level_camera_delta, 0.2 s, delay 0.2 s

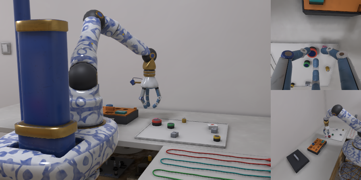R 70 297 1434, 1 100 0, 75 -1 66, 33, tips 0 -26 146, 21 12 145, -20 12 145. Base. Camera 401, 0 15 99, 100 1 0

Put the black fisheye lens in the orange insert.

R574525436499499502508t500497501i504503502m495503501 B500500500
